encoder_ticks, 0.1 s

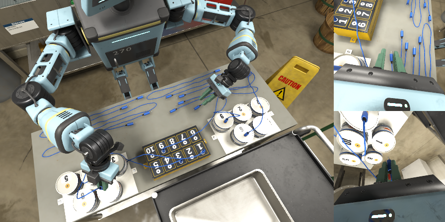R joints 121 31 -89 71 66 -90 82, 685 -288 170, 37 -29 -88, 69 73 5, 12. L joints 94 68 -74 108 119 -57 116, 477 223 90, 8 -74 -67, -99 -2 -11, 22. Torso joints 429. Base. Camera 825 -92 876, -41 15 -90, 37 93 -1
3420,2405,1039,2855,2802,1024,2984,12,3113,2817,1206,3278,3407,1396,3367,22,429,0,0,2048

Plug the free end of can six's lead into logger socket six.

3387,2415,1009,2895,2729,1065,3002,0,3040,2837,1206,3282,3468,1475,3354,22,429,0,0,2048
